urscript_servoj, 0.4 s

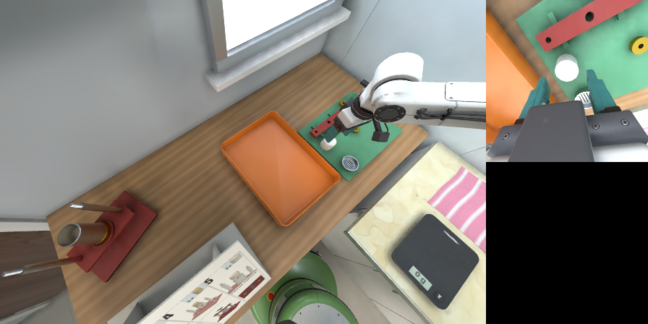R joints 85 89 -119 128 70 -68 43, 674 -212 91, 0 0 -100, 7 -100 0, 59. Torso joints 524. Base. Head -17 69. Camera 496 178 569, 35 -11 -93, -30 -96 0
servoj([1.4807, 1.5498, -2.0792, 2.2327, 1.2243, -1.1851, 0.7504])
rq_move(94)
set_torso([0.524])
set_base([0.000, 0.000, 0.0000])
set_head([-0.3005, 1.2006])

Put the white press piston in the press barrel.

servoj([1.4700, 1.4795, -2.1425, 2.1756, 1.1444, -1.1633, 0.7466])
set_base([0.000, 0.000, 0.0002])
set_head([-0.2996, 1.1993])
